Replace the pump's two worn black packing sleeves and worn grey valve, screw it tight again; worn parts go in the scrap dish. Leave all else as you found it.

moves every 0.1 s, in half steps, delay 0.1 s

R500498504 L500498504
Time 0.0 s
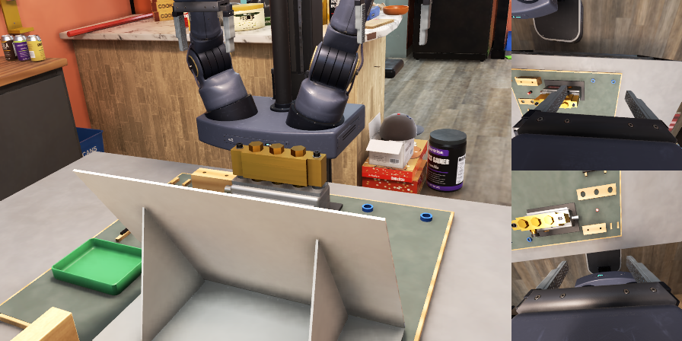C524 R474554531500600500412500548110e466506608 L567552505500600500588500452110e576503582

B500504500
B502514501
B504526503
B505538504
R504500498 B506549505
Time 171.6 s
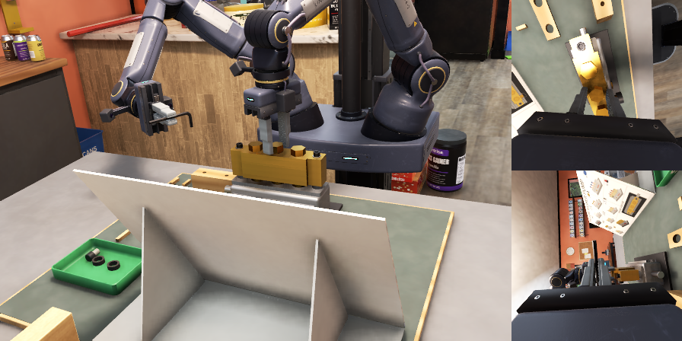C524 R455581501556500417500600500006e443530606 L507597488500600500565500576035e561512540

L502498500500380500500
L504498500498382500500
L504498500498384500500
L502498502500410502500
L502498502500458502500
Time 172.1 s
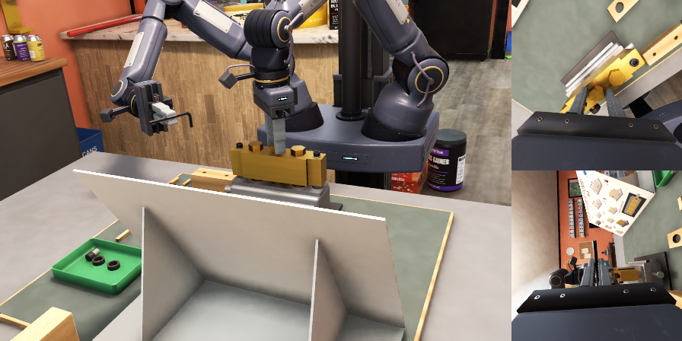C524 R455581501556500417500600500006e443530606 L507597488500600500460500592035e553514547

L504498500500490500500
hold
L502500500
hold
hold
R504498500 L504500500
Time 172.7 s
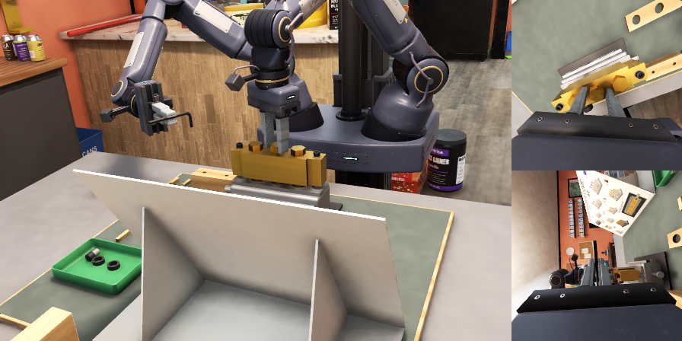C524 R455581501556500417500600500006e443530606 L507597488500600500444500583035e552514548

hold
hold
hold
L502498500500500500465
hold
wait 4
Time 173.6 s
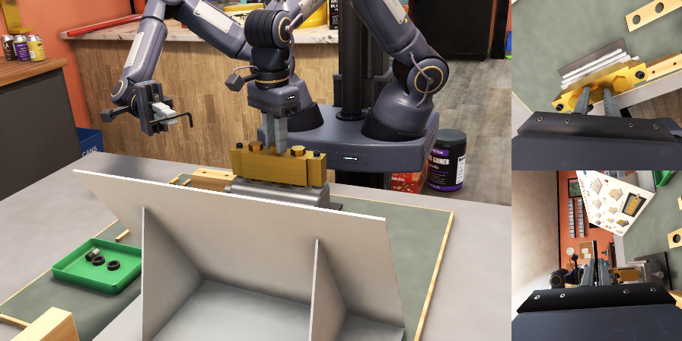C524 R455581501556500417500600500006e443530606 L507597488500600500444500583025e552514548

L504498500500526500500
L504498500500574500500
L504498500500608500500
L504498500500618500500e522494476
L504498500500618500500
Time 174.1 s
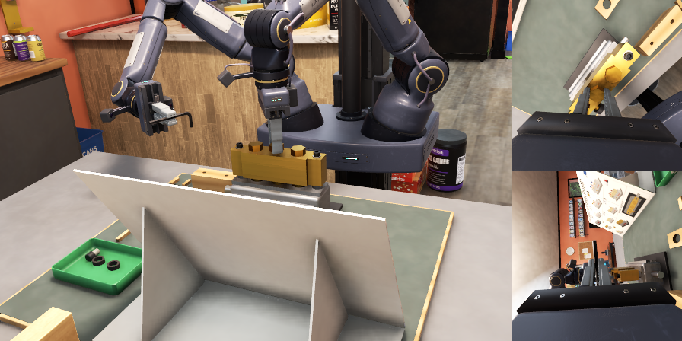C524 R455581501556500417500600500006e443530606 L507597488500600500500500600025e556513545

L504498500500618500500
L504498500500618500500
L504498500500618500500
L504498500500618500500
L504498500500618500500
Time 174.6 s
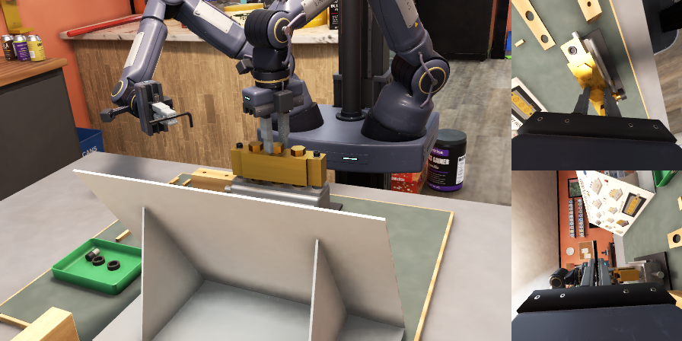C524 R455581501556500417500600500006e443530606 L507597488500600500590500544025e563512538

L502498500500618500500
L502498500500618500500
L502498500500618500500
L502498500500620500500
L502498500500618500500
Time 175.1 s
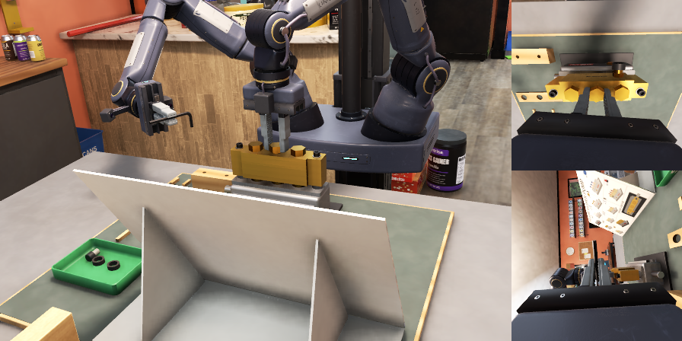C524 R456581501556500417500600500006e443530606 L508597488500600500579500438025e569512530

L502498500500620500500
L502498500500616500500
L502498500500618500500
L502498500500618500500
L502498500500618500500
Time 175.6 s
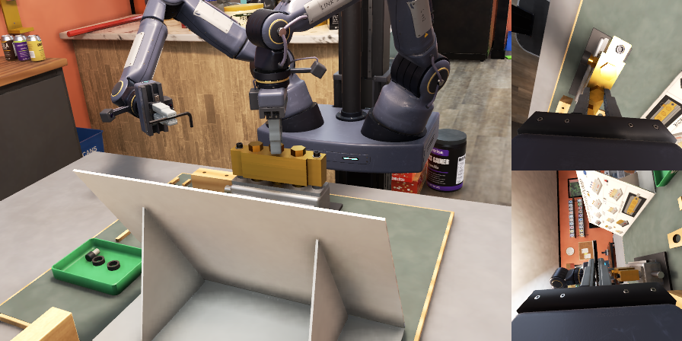C524 R455581501556500417500600500006e443530606 L508597488500600500468500405025e575515521

L502498500500620500500
L502498502500618500500
L502498502500618500500
L502498502500616500500
L502498502500620500500e508512481
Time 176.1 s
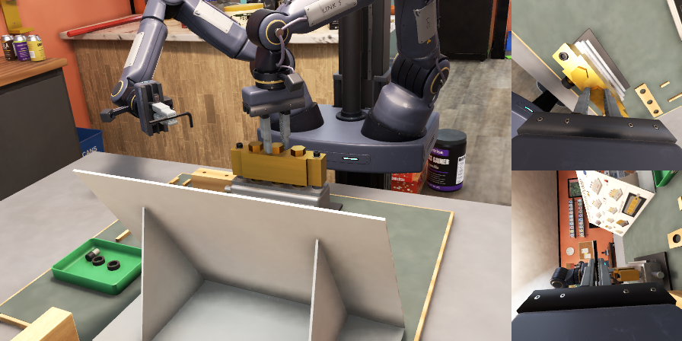C524 R455581501556500417500600500006e443530606 L507597488500600500403500476025e578517516

L502498502500620500500
L502498502500618500500
L504498502500618500500
L504498502500590500500
L504498500500542500500
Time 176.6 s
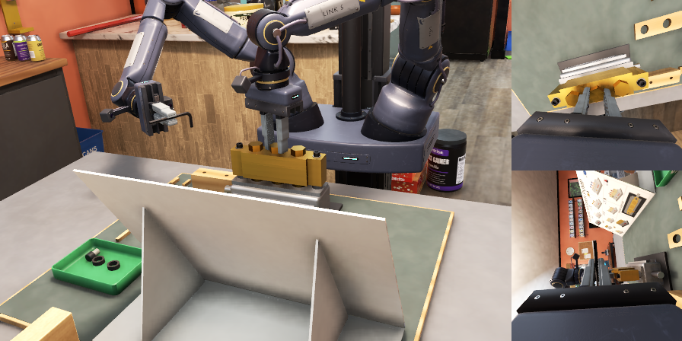C524 R455581501556500417500600500006e443530606 L507597488500600500440500580025e581522509

hold
hold
L504498500500500500510
hold
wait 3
L502498502
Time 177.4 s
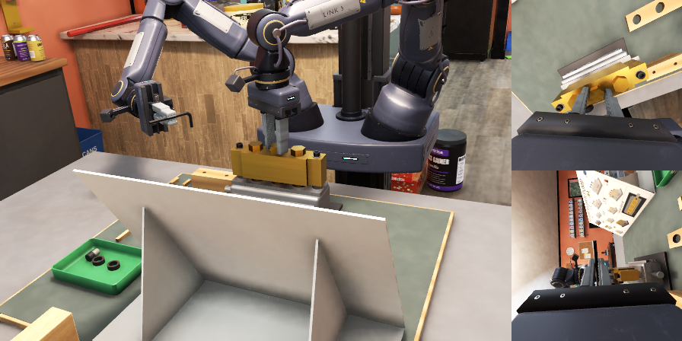C524 R455581501556500417500600500006e443530606 L508597488500600500444500583035e581522509

L502498502500492500500
L502500502500450500500
L502498502500406500500
L502498502500386500500
L502498500500380500500
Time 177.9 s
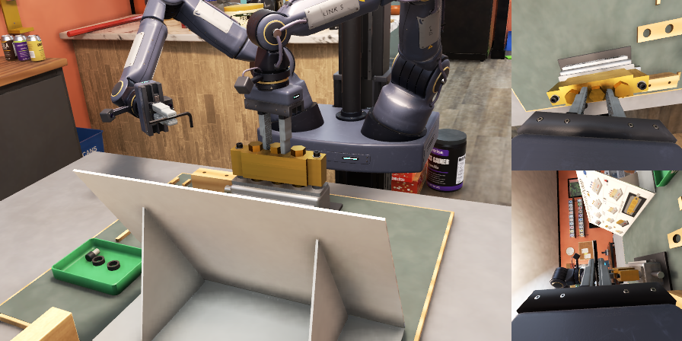C524 R456581501556500417500600500006e443530606 L508597488500600500418500557035e580520511

L502498500498384500500
L504498500498382500500
L504498502500382500500
L502498500500384502500
L502498500500382500500
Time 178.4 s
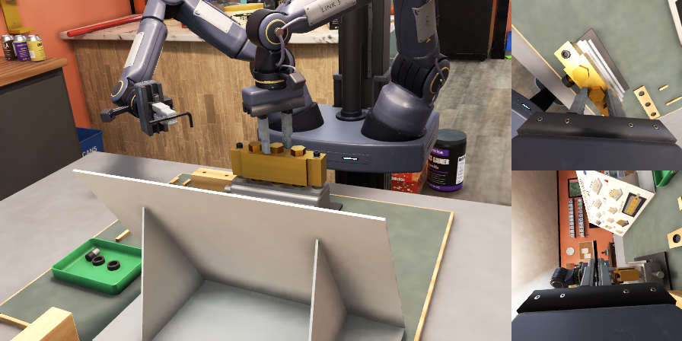C524 R456581501556500417500600500006e443530606 L508597488500600500413500451035e577516517

L504498500500382500500
L502500500500382500500
L502498502500382500500
L504498502500382500500
L504498500500384500500
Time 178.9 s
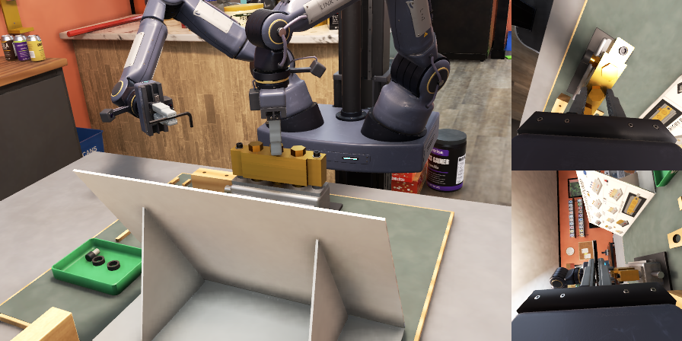C524 R455581501556500417500600500006e443530606 L507597488500600500508500400035e573514524

L502500500500382500500
L502500500500382500500
L502498500500380500500
L504498500500384500500e475498532
L504498502500382500500
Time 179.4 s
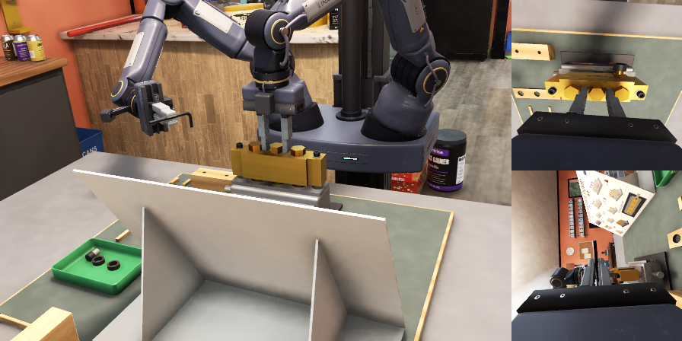C524 R455581501556500417500600500006e443530606 L507597488500600500596500473035e567512533

L502498502500382500500
L502498500500382500500
L504498500498380500500
L504498502498380500500
L502500502500382500500
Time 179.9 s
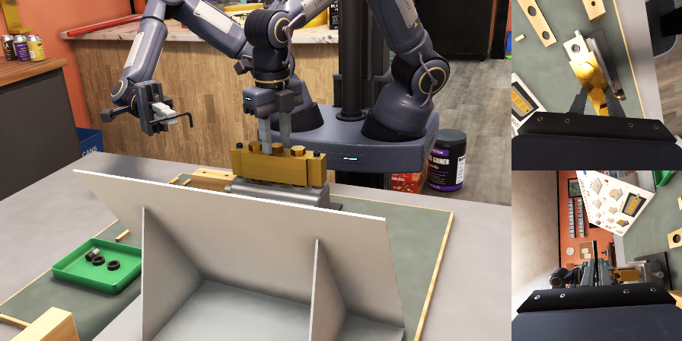C524 R456581501556500417500600500006e443530606 L508597488500600500565500576035e560512541

L502500500500382500500
L502498500500382500500
L504496500500382502500
L504498500498392500500
L504500500500432500500
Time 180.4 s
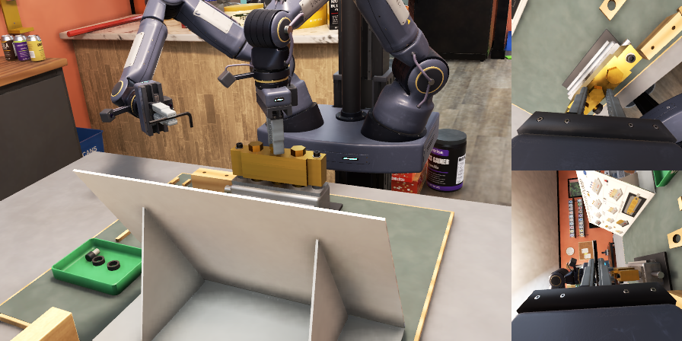C524 R455581501556500417500600500006e443530606 L507597488500600500471500596035e554514546

L502500502500476500500
hold
hold
L502498500500500500465
hold
hold
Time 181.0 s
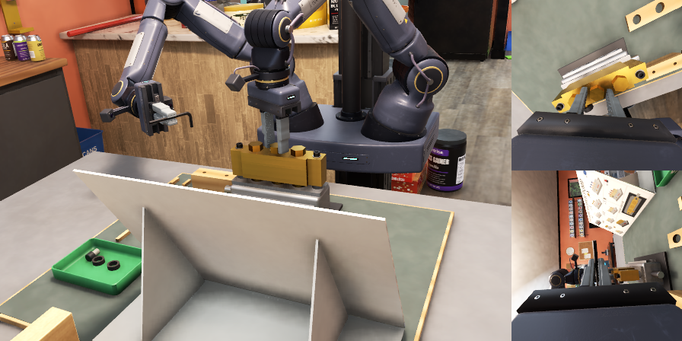C524 R456581501556500417500600500006e443530606 L507597488500600500443500582035e552515548

hold
hold
hold
L504498500500508500500
L504500500500548500500
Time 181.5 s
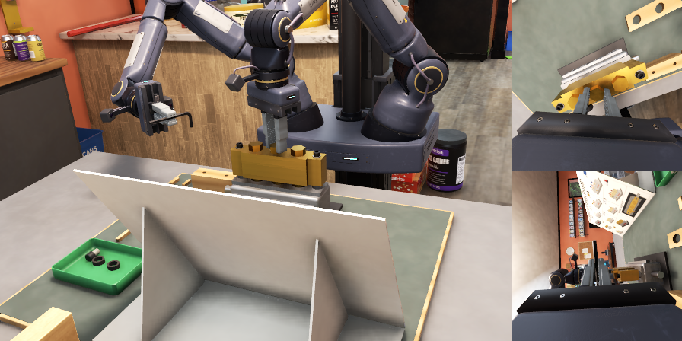C524 R455581501556500417500600500006e443530606 L507597488500600500444500583025e552515548

L504500500500590502500
L504500500500608502500
L504500500500614500500
L504500500500612500500
L504500500500612500500
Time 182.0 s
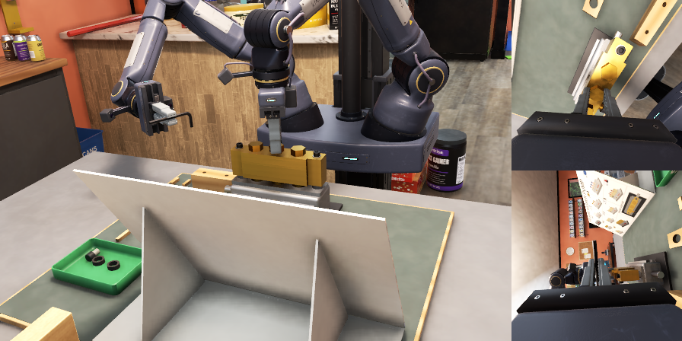C524 R455581501556500417500600500006e443530606 L507597488500600500529500596025e559512541

L504500500500612500500
L504500500500614500500
L504500500500610500500
L502500500500612500500
L502500500500610500500
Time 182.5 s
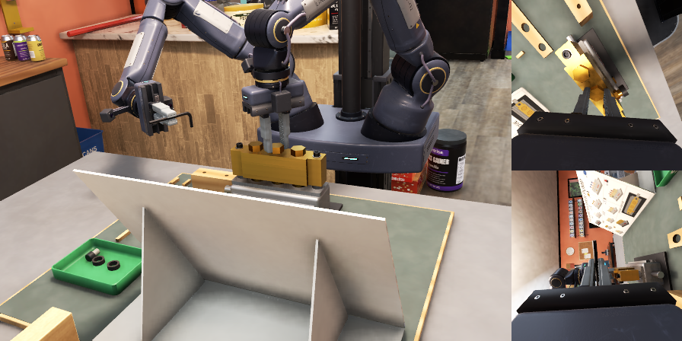C524 R455581501556500417500600500006e443530606 L507597488500600500595500532025e565512535

L502500500500610500500e512504479
L502500500500612500500
L502500500500612500500
L502500500500612500500
L502500500500612500500
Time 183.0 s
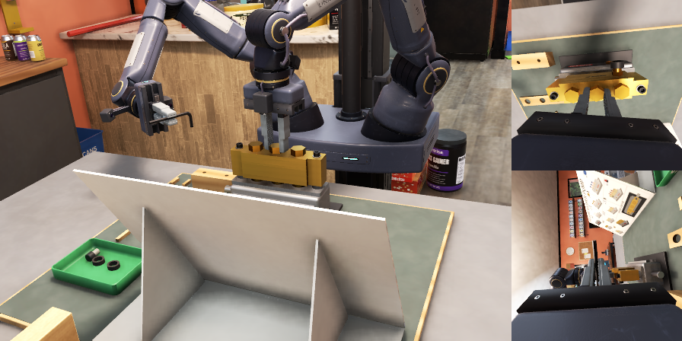C524 R456581501556500417500600500006e443530606 L508597488500600500567500425025e571513528

L502500500500612500500
L502500500500614500500
L502500500500612500500
L502500500500612500500
L502500500500614500500
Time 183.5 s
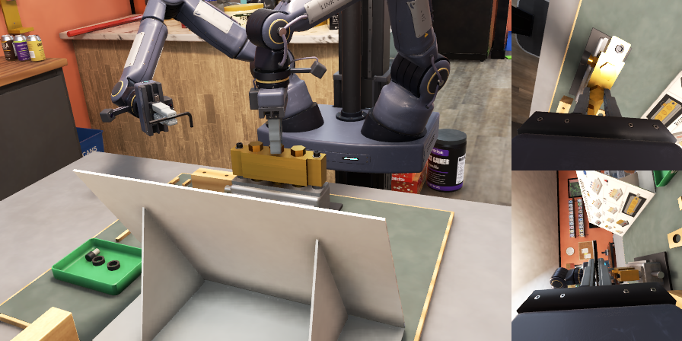C524 R456581501556500417500600500006e443530606 L508597488500600500478500403025e574514522

L502500500500612500500
L502500500500612500500
L502500500500612500500
L502500502500612500500
L502500502500612500500
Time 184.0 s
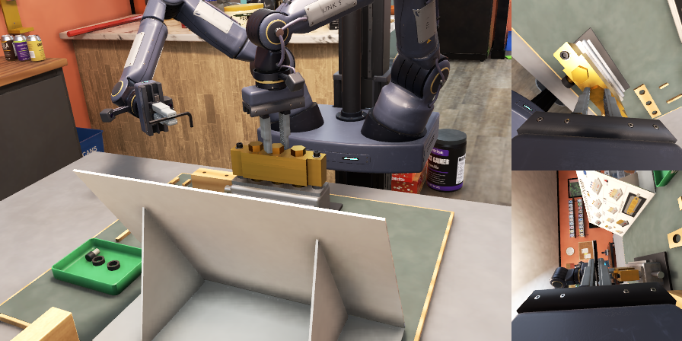C524 R455581501556500417500600500006e443530606 L507597488500600500404500473025e578518516

L502500502500610500500
L502500502500610500500
L502500500500610500500
L504500500500604500500
L504500500500568500500
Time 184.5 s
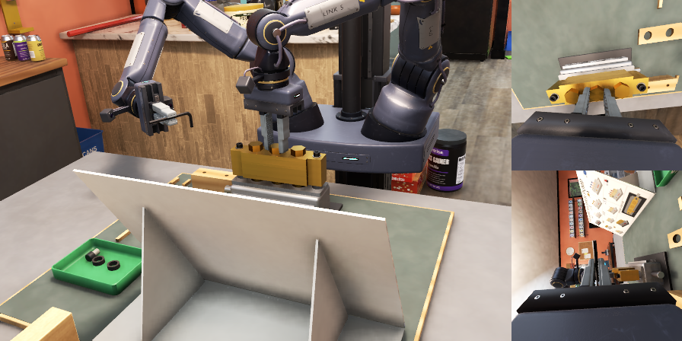C524 R456581501556500417500600500006e443530606 L507597488500600500429500570025e581522510

hold
L504500500500508500500
hold
L504500500500504500513
hold
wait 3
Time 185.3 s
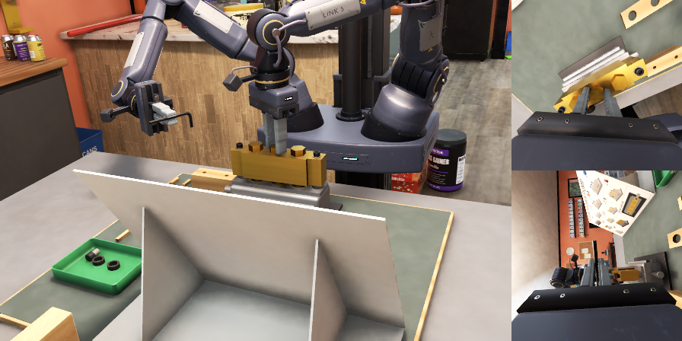C524 R455581501556500417500600500006e443530606 L507597488500600500451500587027e582523508

L502498502
R506498501 L502494502
R523500492 L502472502500496500500
R544502480 L500452504500486500500
R557502473 L497460508500456502500
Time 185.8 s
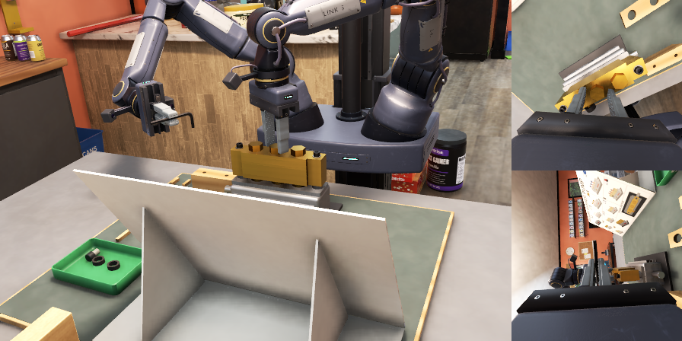C524 R457581500556500417500600500006e443530606 L508595488501600500451500587040e582522509

R563502472 L495478512500424502500
R561504474500500500500 L493490511500408500500
R555504475 L491492513500402500500
R546502478 L493494513500404500500
R542502482 L495494514500404500500
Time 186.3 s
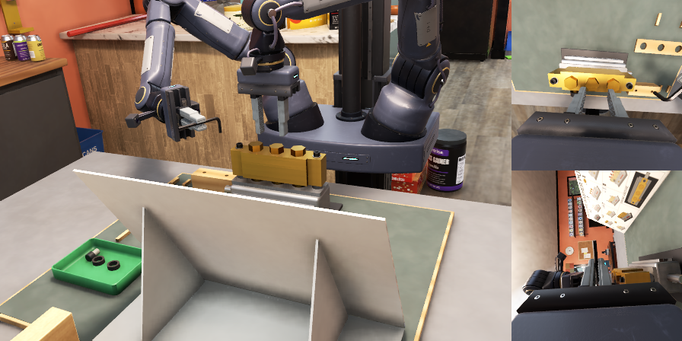C524 R472583493556500417500600500006e443532601 L505589490500600500407500537040e579518514

R535504487 L495496512500404500500
R527508491 L493496511500404500500
R517510494 L491496513500402500500
R508510499 L493494513500404500500
R504506500 L493494513500408500500
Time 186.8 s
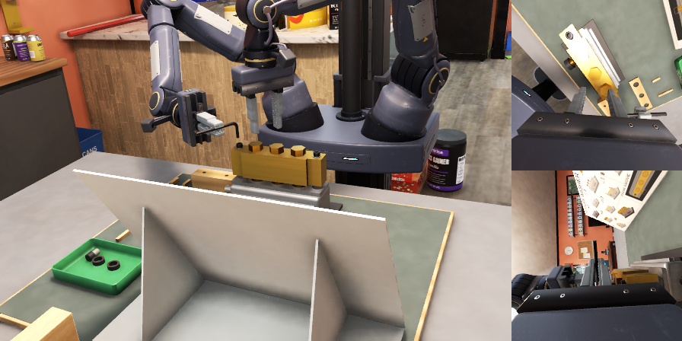C524 R480585489556500417500600500006e442534597 L502588494500600500420500440040e575515522

R502502502 L495496512500414500500
L495496512500422500500
L497496510500432500500
R502498500 L497496508500446500500
L497498508500456500500
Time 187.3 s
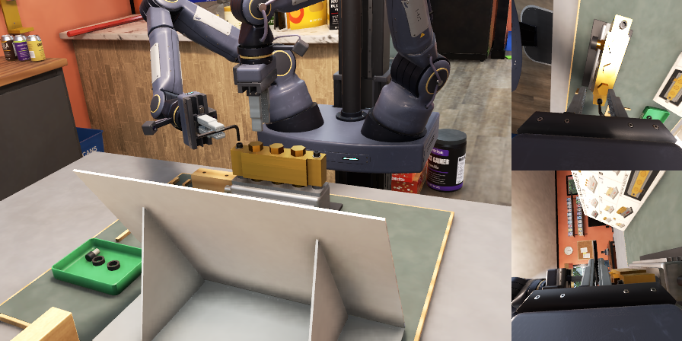C524 R480586489556500417500600500006e441535596 L501587497500600500475500403040e572513526

L500498504500466500500
L500498504500476500500
L502498502500488500500
hold
hold
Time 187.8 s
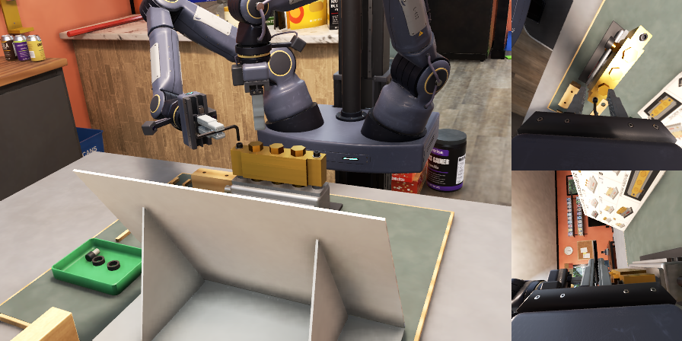C524 R480586489556500417500600500006e441535596 L500587498500600500504500400040e571512528

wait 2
R504500500
R504502500
R504504500
hold
R502502502
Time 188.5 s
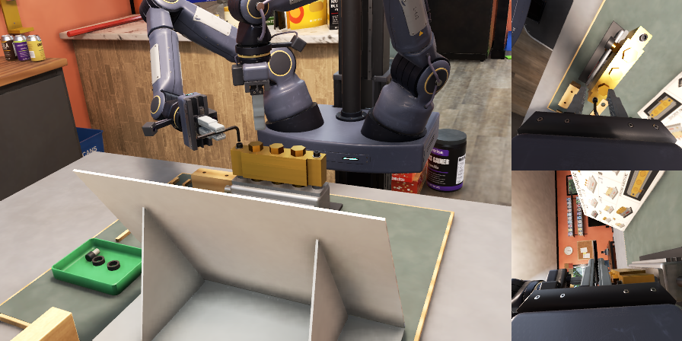C524 R481587489556500417500600500006e441535596 L500587498500600500504500400040e571512528

R502502502
R504502500
R504502500
R504504500
R502504502
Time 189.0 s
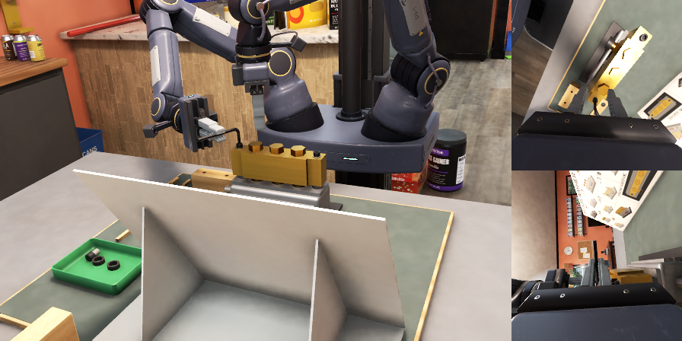C524 R481588489556500417500600500006e441536596 L500587498500600500504500400040e571512528

hold
hold
hold
R502498502500506500500
R500498504500512500500
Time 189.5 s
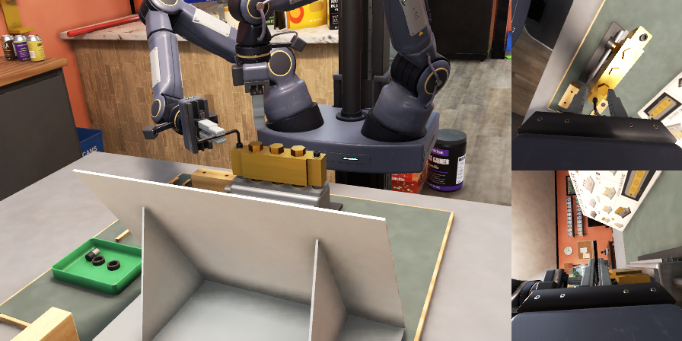C524 R481588489556500417500600500006e440536596 L500587498500600500504500400040e571512528

R497498506498514500500
R497498508498516500500
R497498510500518500500
R497498512502518500500
R497498514500516500500
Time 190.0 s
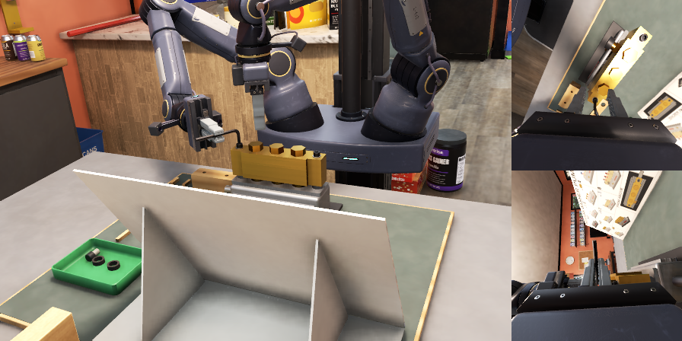C524 R480588490544499410500600499006e440536599 L500587497500600500504500400040e571512528

R496498518500516500500
R496500518500516500500e501496510
R496500518500514500500e499496510
hold
R499500514
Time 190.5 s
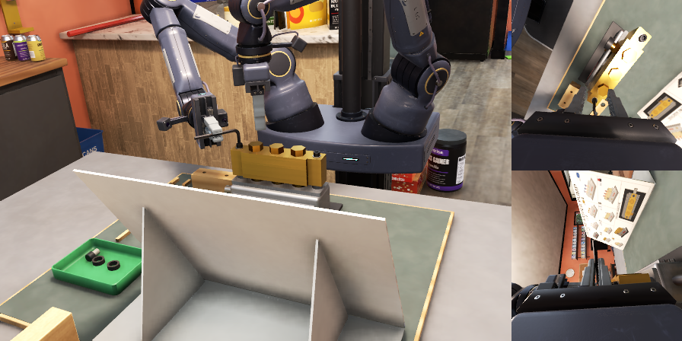C524 R479588491529500404500600500006e441534600 L500587497500600500504500400040e571512528

hold
hold
R501500506500496500500 L521498490500508500500
R504500498502492500500 L543498474500518500500
R504498496502490500500 L566498458500528500500
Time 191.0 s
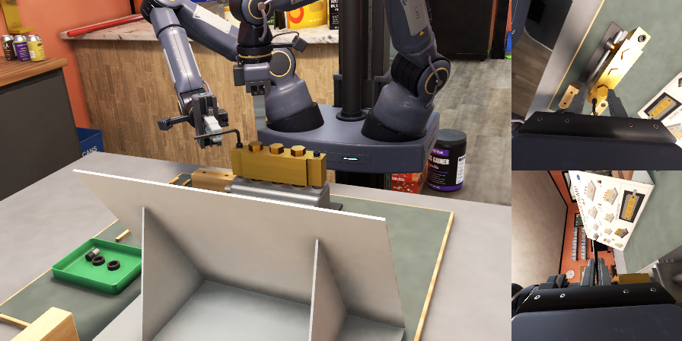C524 R479588491530499405500600499006e441534600 L502587496500600500501500400040e572512527

R504498498500492500500 L579498447500536500500
R504496498 L584498446500538500500
R504492500500498500500 L583500448500536500500
R504488500 L575498453500532500500
R504486500 L564498460500528500500
